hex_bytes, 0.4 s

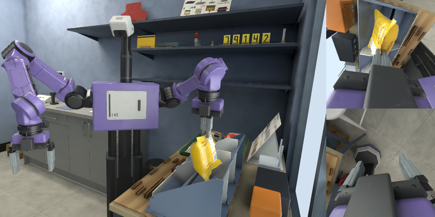R -423 329 631, 0 100 0, -97 0 -24, 94. L 155 200 669, 5 99 13, -90 -2 44, 5. Base. Camera 1359, 1 17 98, 100 -3 0

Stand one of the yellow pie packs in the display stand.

8008008008008008000008318AE98F6C89C069BFFF800800800
